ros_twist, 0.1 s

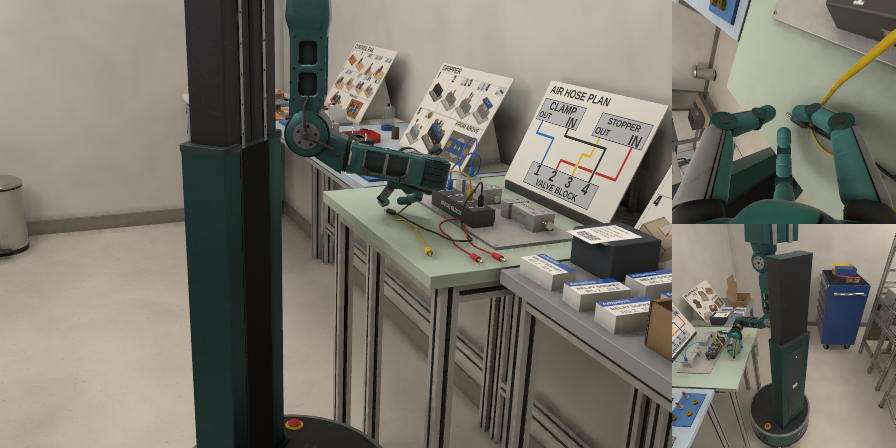R 154 247 45, -48 54 -69, 46 -51 -72, 24, tips 0 -20 153, 18 10 152, -18 10 153. Base. Camera 760 -1366 535, -40 86 -31, 91 43 1

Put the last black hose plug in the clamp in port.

twist: {linear: {x: -0.008, y: -0.008, z: -0.032}, angular: {x: 0.00, y: 0.00, z: 0.00}}
gripper: {position: 0.025}
thumb: {thumb_x: 0.000, thumb_y: 0.000, thumb_z: 0.000}
index: {index_x: 0.000, index_y: 0.000, index_z: 0.000}
middle: {middle_x: 0.000, middle_y: 0.000, middle_z: 0.000}
cmd_vel: {linear: {x: 0.000, y: 0.000}, angular: {z: 0.00}}
